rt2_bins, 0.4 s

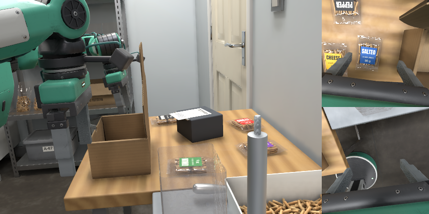R 459 -350 956, 0 0 -100, 0 -100 0, 110. L 478 204 878, 15 -2 -99, -8 -100 0, 104. Base. Camera 597 -817 1146, 0 96 -26, 100 -2 -7

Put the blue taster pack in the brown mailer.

0 128 128 128 128 128 128 0 123 140 105 127 126 135 14 128 128 128
